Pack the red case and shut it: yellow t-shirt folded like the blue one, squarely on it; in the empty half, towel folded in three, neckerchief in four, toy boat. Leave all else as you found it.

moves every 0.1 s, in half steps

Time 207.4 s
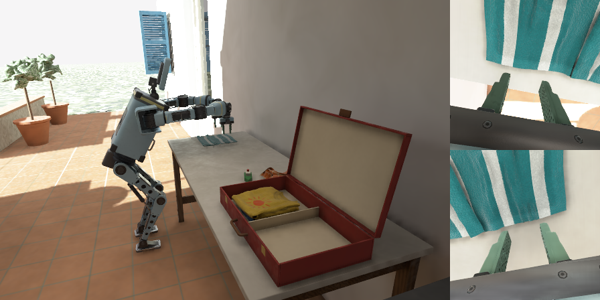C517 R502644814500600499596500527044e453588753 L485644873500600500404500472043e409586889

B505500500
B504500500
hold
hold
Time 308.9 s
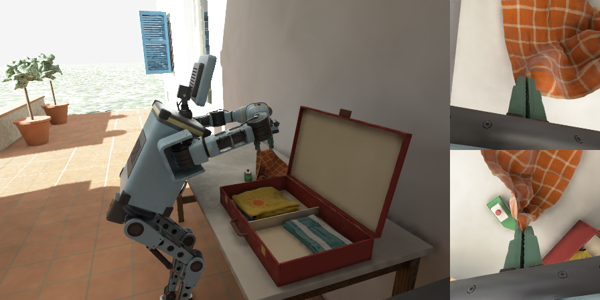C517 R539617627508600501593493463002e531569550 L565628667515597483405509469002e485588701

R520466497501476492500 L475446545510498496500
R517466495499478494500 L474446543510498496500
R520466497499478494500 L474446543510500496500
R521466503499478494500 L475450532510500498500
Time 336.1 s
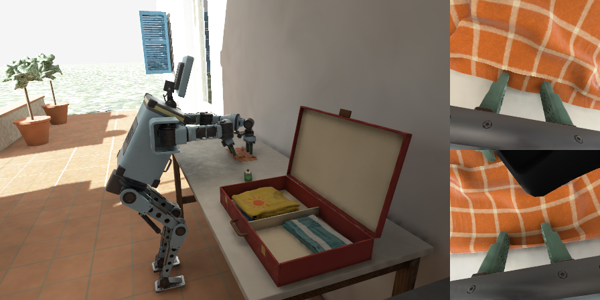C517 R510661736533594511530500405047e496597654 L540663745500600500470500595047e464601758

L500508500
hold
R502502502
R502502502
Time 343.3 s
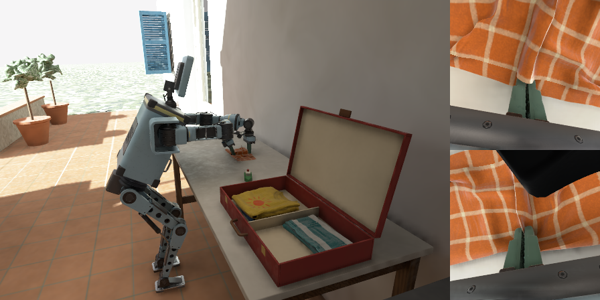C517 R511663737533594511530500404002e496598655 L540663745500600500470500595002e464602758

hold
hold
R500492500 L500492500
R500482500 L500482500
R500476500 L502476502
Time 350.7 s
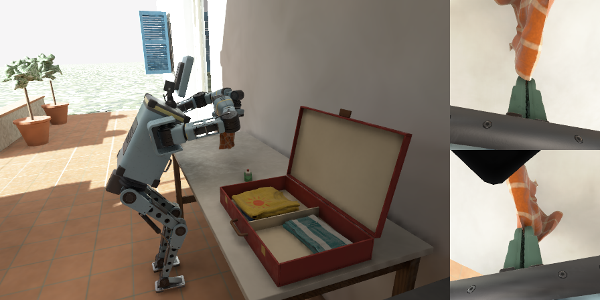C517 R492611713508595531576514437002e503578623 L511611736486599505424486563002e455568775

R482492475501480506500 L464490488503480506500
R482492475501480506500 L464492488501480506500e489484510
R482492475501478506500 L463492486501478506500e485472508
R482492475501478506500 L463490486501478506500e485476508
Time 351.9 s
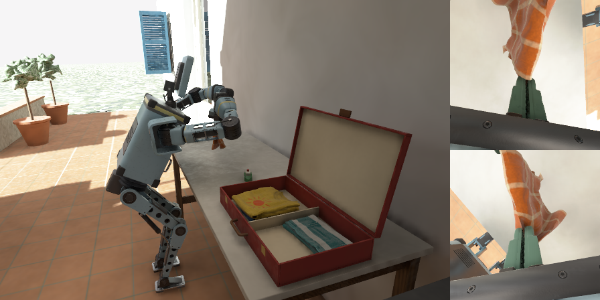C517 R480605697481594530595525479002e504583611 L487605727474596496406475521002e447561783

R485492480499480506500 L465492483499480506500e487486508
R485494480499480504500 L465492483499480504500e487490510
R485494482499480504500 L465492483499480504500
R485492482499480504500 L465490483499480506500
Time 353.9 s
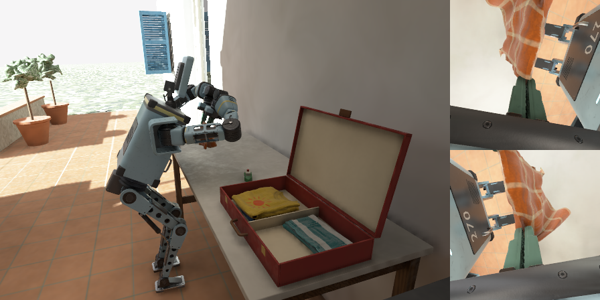C517 R469599683459591509588537528002e504586612 L459599712469592475412462473002e438556792

hold
L500500500 B500498500
B499496500
R500500498 B499495500
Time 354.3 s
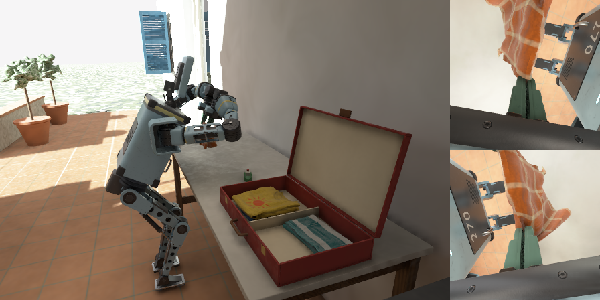C517 R469599683459591509588537528002e504586611 L459599712469592475411462473002e438556791

Re499492494 B499494500
B499492500
B499490500
B498488500
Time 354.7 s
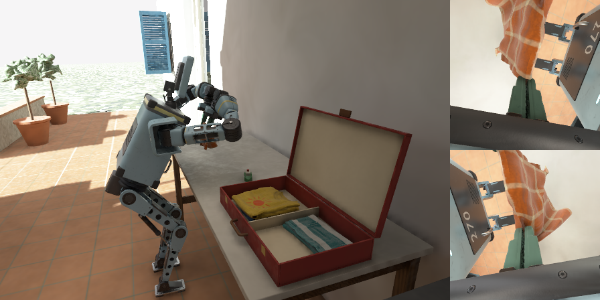C517 R469599680459591509588537528002e505584607 L460599709469592476411462473002e438556788

B498487500
B498486500
B498484500
B497482500
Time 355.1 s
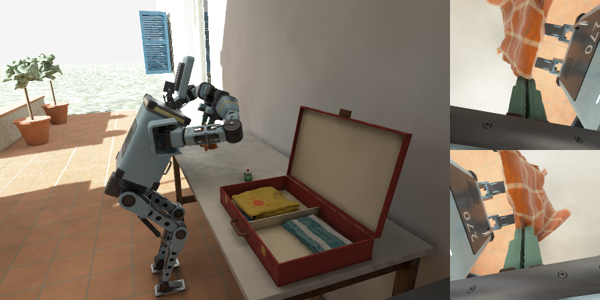C517 R470599674459591509588537528002e506584601 L461599703469592476411462473002e439556781

B497481500
B497480500
B497478500
B496477501
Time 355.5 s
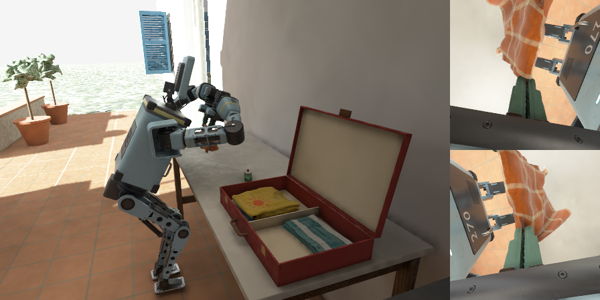C517 R471599665459591509588537528002e507584592 L462599694469592476411462473002e441556773

B496476501
B496474500
B496473500
B496472500
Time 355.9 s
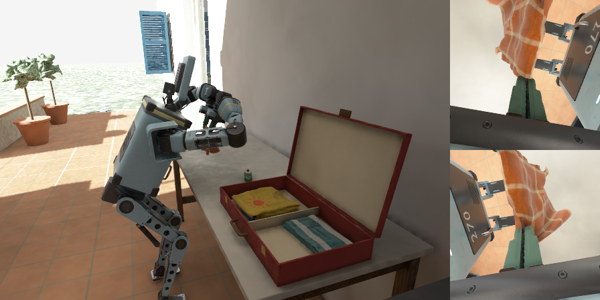C517 R473599654459591509588537528002e509584581 L464599683469592476411462473002e442556762

B496470500
B495469500
B495469500
B495467500
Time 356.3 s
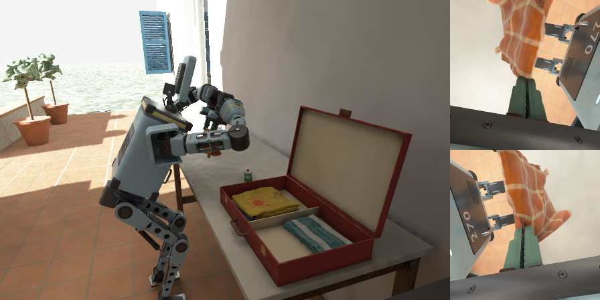C517 R475599641459591509588537528002e511584568 L466599670469592476412462473002e444556749

B495466500
B495466501
B494464501
B494463500
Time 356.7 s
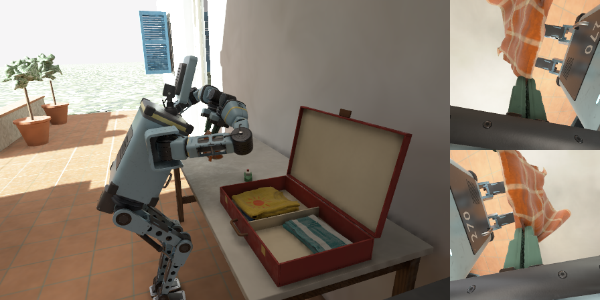C517 R477599626459591509588537528002e513584554 L468599655469592475412462472002e446556734

B494463500
B495463500
B494462500
B494461500
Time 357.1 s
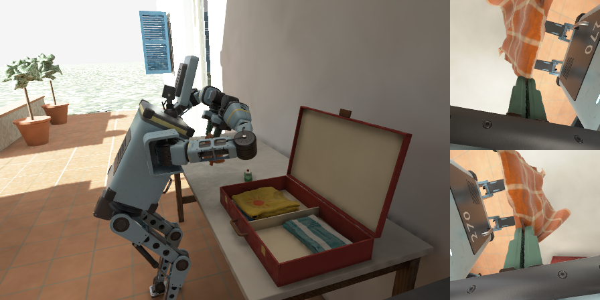C517 R480599610459591509588537528002e515584538 L471599639469592475412462472002e449556718

B494460500
B494459500
B494460500
B494459501
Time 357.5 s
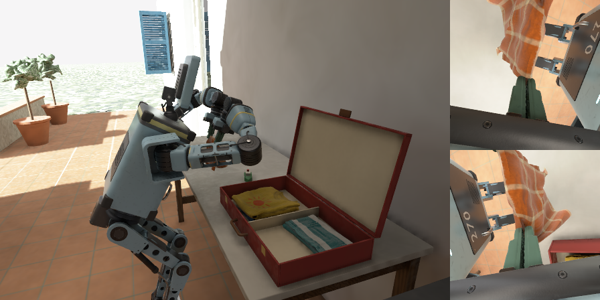C517 R482599593459591509588537528002e518584520 L473599622469592476412462472002e451556701

B494459501
B494458500
B493458500
B493458500
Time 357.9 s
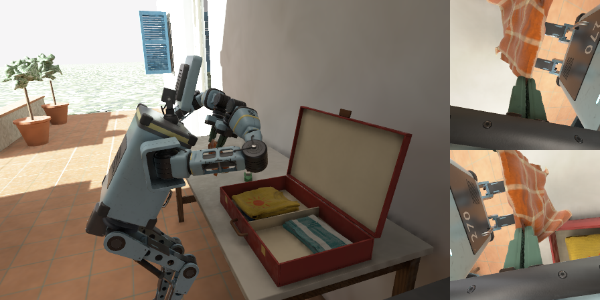C517 R485599575459591509588537528002e521584503 L476599604469592475412462472002e454556683

B494458500
B494458500
B494459501
B493459501
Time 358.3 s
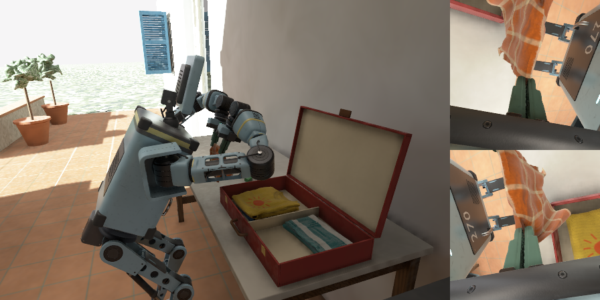C517 R488599557459591509588537528002e524584485 L479599586469592475412462472002e457556665

B493458500
B494458500
B494459500
B494459500
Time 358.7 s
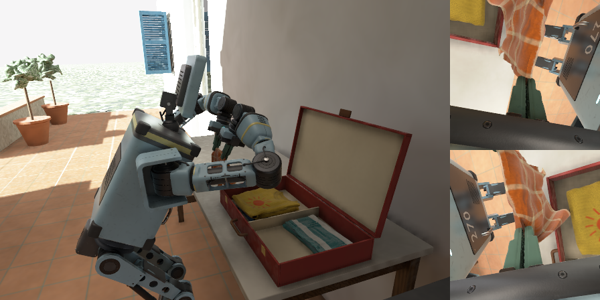C517 R491599539459591509588537528002e527584467 L482599568469592475412462472002e459556647

B494460500
B494461501
B494461501
B494462500
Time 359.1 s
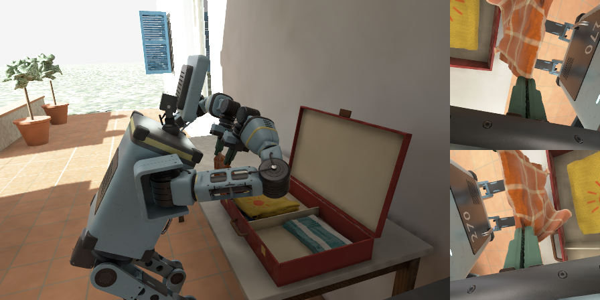C517 R493599523459591509588537528002e530584450 L484599551469592475412462472002e462556630

B494463500
B494463500
B495464500
B495465500
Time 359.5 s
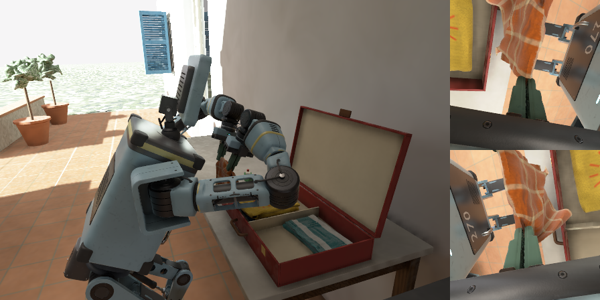C517 R496599506459591509588537528002e532584434 L487599535469592475412462472002e465556614

B495466500
B495466500
B495467500
B495469501
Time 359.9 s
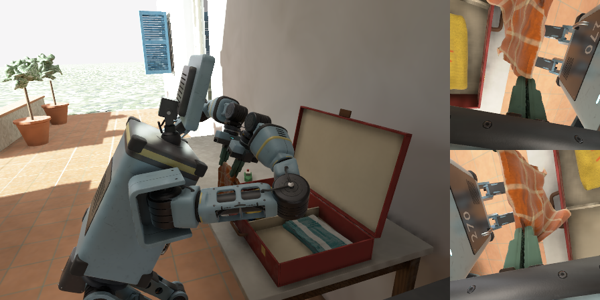C517 R498599492459591509588537528002e534584420 L489599521469592475412462472002e467556600

B495470501
B496471500
B496472500
B496473500
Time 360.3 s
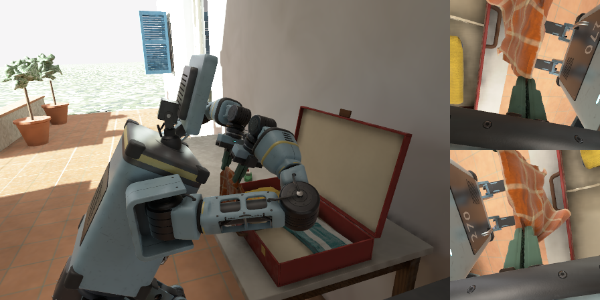C517 R500599480459591509588537529002e537584408 L491599508469592475412462472002e469556587

B496474500
B496476500
B496477500
B497478500
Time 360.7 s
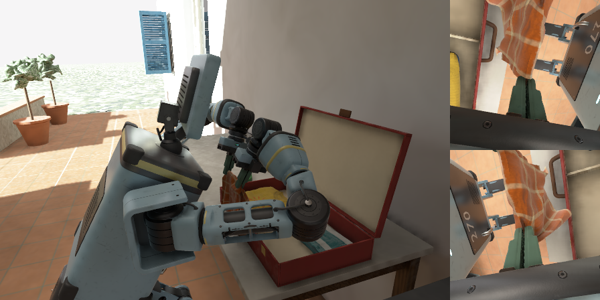C517 R502599469459591509588537529002e538584397 L493599498469592475412462472002e470556577

B497480500
B497482500
B497483500
B498484500
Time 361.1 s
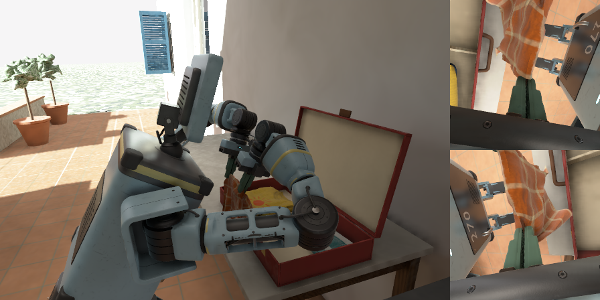C517 R503599461459591509588537529002e540584389 L494599490469592475412462472002e472556569

B498486501
B498487500
B498489500
B499491500
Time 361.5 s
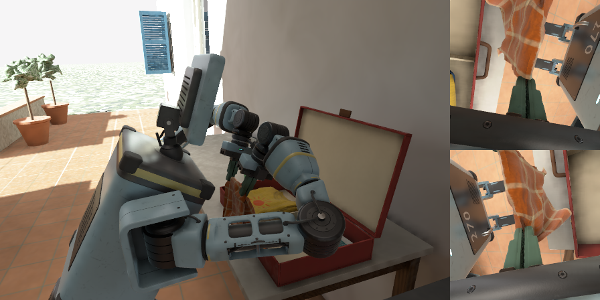C517 R504599455459591509588537529002e540584383 L495599484469592475412462472002e473556563

B499492500
B499493500
B499495500
B500497500
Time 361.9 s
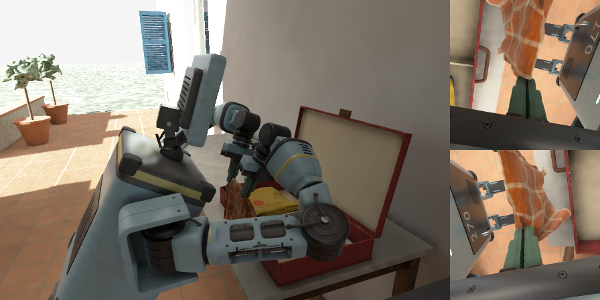C517 R505599452459591509588537529002e541584380 L495599481469592475412462472002e473556560

hold
hold
hold
hold
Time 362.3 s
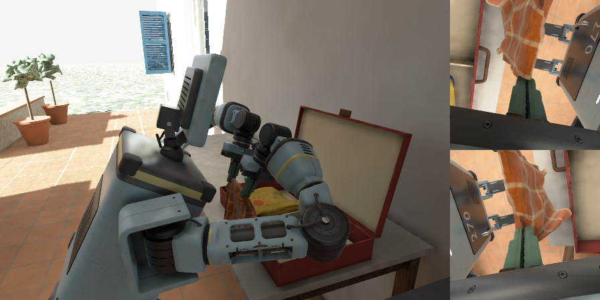C517 R505599452459591509588537529002e541584380 L496599481469592475412462472002e473556560

hold
hold
hold
hold
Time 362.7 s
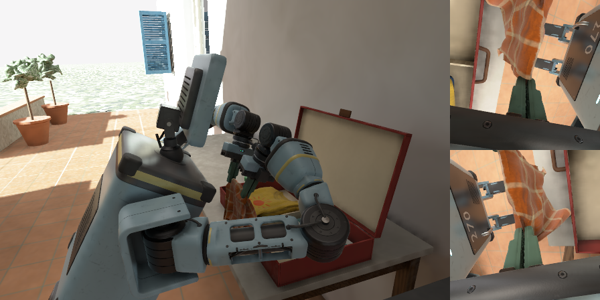C517 R505599452459591509588537529002e541584380 L496599481469592475412462472002e473556560

hold
hold
hold
hold
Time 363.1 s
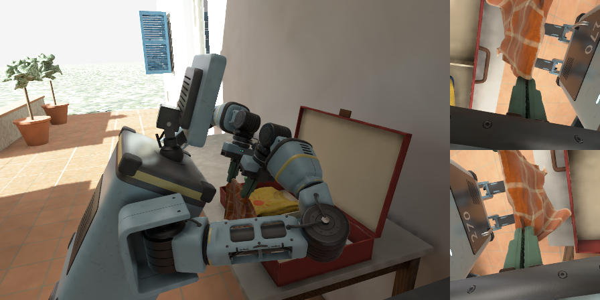C517 R505599452459591509588537529002e541584380 L496599481469592475412462472002e473556560

hold
hold
R491516493 L491516493
R482532487 L481532485
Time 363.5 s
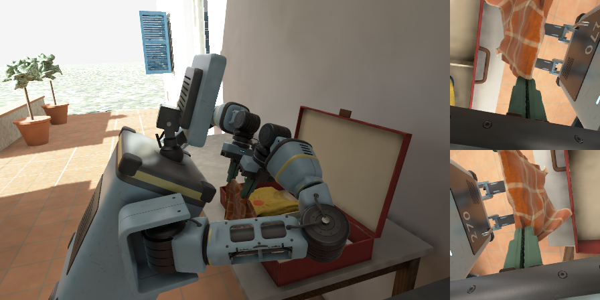C517 R504600452459591508588537529002e541585380 L495600481469592475412462472002e473556560

R477540481 L479540481
R479540483 L481540483
R488544490 L490544489e506508499
R500546498 L497546496e506512501
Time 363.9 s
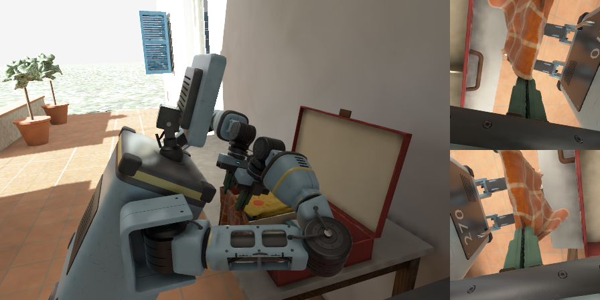C517 R500609449459591509588537529002e541591376 L491609477469592476412462472002e475559560

R504548501 L504546501
R507546503 L507544503
R519532505 L519530507
R532514507 L530514509
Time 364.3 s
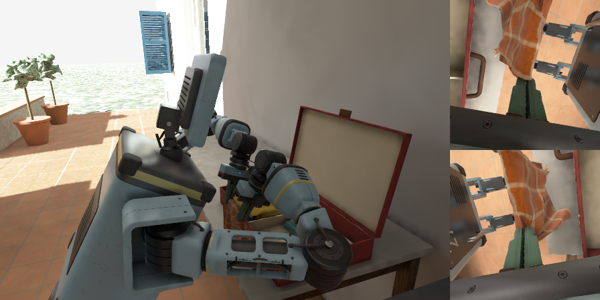C517 R502618449458591509588538529002e541596374 L493618478469592475412462472002e477564560

R536508510 L536508510
R536508512498500502500 L536508512500500502500
R536506512 L536506512e507506495
R536506510 L536508512e507502493
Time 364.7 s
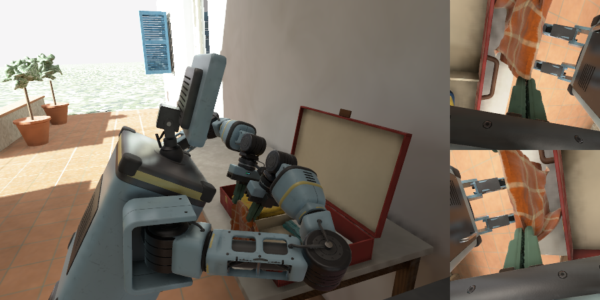C517 R510620452457590508588539528002e541598376 L501620480468591475412461472002e479566560

R536508510 L536508510
R536510510 L534508511500500500500
R532514509 L532512511500500502500
R530518509498500502500 L530518511
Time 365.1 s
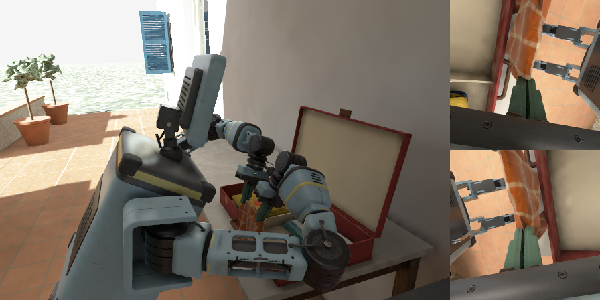C517 R517622454457590508588539528002e541599377 L508622483467591475412461472002e481568558

R530522509 L530522509
R530522507e500502502 L530522509498500502500
R528522508500500500500 L528522510
R530522507500500502500 L528522510
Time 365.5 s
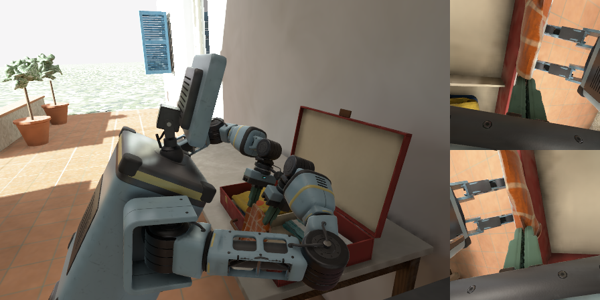C517 R524626456456589508587541528002e541600378 L514626485466590474413459473002e483572557

R528522510 L528522510
R530522507498500500500 L528522510500500502500e511512490
R530522507498500500500 L530522509e512512488
R528524508 L530522507500500502500e510510488
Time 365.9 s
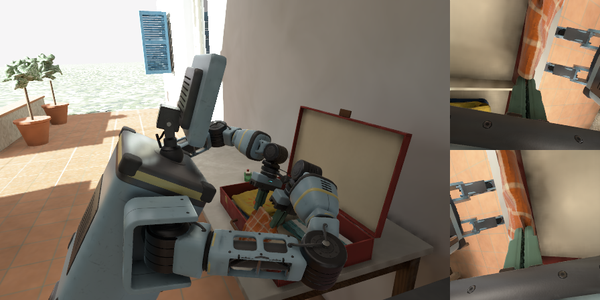C517 R530631458455589507586542528002e541602381 L521631487465590474413458473002e486575555

R524524508500500502500 L526524508
R521526507 L522526509
R521524505 L519524507500500500500
R519528505 L519528507
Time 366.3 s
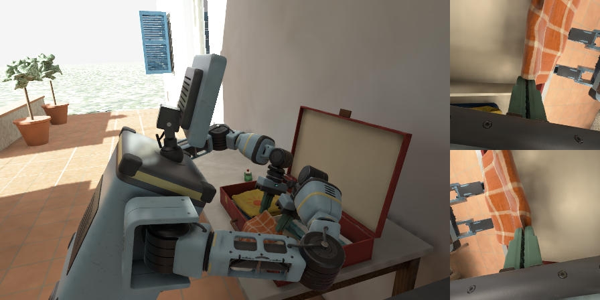C517 R535636460454588508586543528002e541604383 L526636488464590474414457473002e488578553

R521528505498500500500 L519528507
R521528505 L519526507
R521526505 L519526507500500502500
R519526505500500500500 L521526507
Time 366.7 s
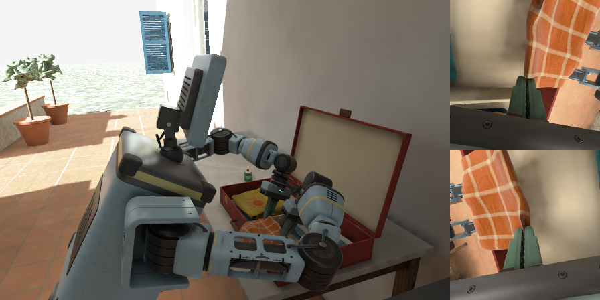C517 R539642461453588507586543528002e540607385 L530642490463589474414457473002e490582551

R519526505 L521526507
R519526505 L519526507
R519524505498500500500 L517524507e510510486
R519522505498500502500 L515522506e510508486
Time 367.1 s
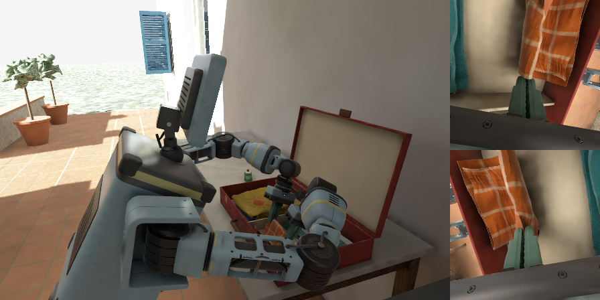C517 R543648462453588507586544527002e540609388 L534648491463589474414456473002e492586548

R517520505 L517518505498500500500e505510491
R515520504 L517520505
R517518503 L517518507500500502500
R517518503 L515520506
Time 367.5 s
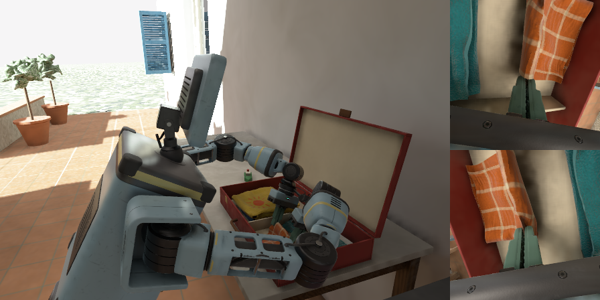C517 R547652464452587507585545527002e540610391 L538652492462589473415455473002e494589545

R517520505 L515520506
R517520505498500502500 L515518506
R517516503 L515514506
R515512504 L515512506
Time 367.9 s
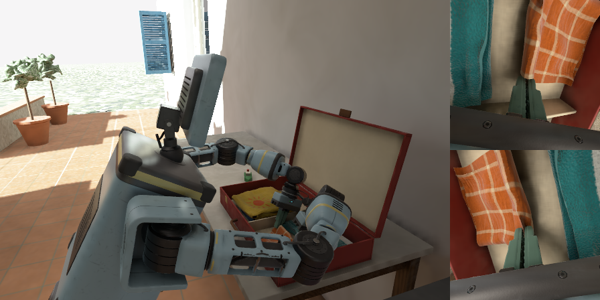C517 R550656465451587507585546527002e539611394 L541656493462588473415455473002e495592542

R515510504500498498500 L515510506
R515508504 L515510506500500502500
R515508504 L515510506
R514510502 L515510506
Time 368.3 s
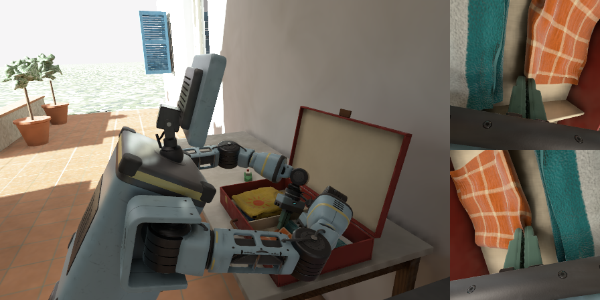C517 R553657466451587506585545528002e539611397 L544658494461588473415454473002e497594539

R517512503 L515508506
R515512504 L513508504
R508510501 L509506505
hold
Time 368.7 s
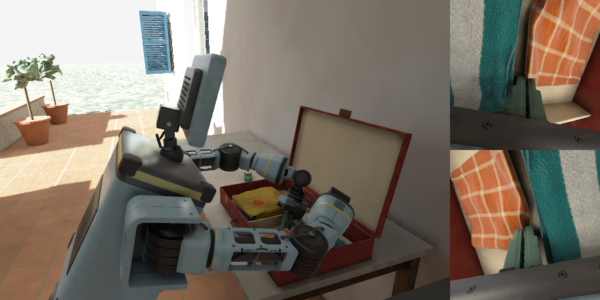C517 R556659467451587506585546528002e538611400 L547659495461588473415454473002e498596536

hold
hold
R500506498500500500510 L500500500500500500510
R497504496 L498498498
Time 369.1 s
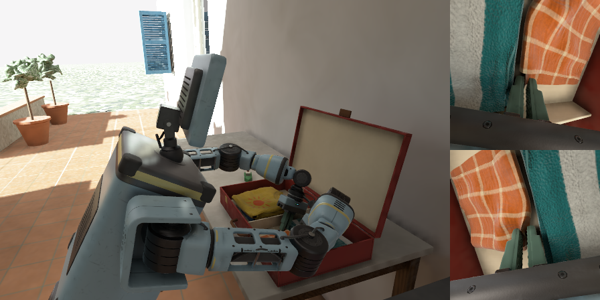C517 R556659467451587506585545528012e538611400 L547660495461588473415454473012e498596536

R496502499 L496498499
R494500499500500500505 L494496499500500500505
R492498499 L494496499
R496498499 L498496498
